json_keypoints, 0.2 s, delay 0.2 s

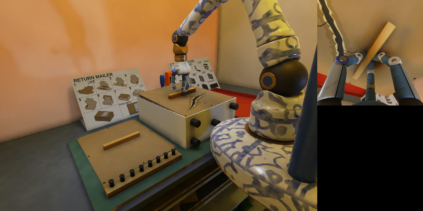R 491 -17 180, -1 0 -100, 100 -3 -1, 14, tips 0 -19 147, 10 8 145, -10 8 145. Base. Camera -130 567 434, 76 -54 -35, -60 -80 -7
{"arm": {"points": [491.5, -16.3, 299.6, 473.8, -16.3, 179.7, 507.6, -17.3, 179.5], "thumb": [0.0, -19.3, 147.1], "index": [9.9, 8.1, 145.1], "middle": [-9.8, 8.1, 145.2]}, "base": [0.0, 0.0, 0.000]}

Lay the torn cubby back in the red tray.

{"arm": {"points": [489.0, -69.1, 328.9, 478.5, -69.5, 208.9, 498.6, -69.9, 208.9], "thumb": [0.0, 2.3, 136.3], "index": [-7.7, -5.2, 132.3], "middle": [7.5, -5.4, 132.4]}, "base": [0.1, -0.1, 0.000]}
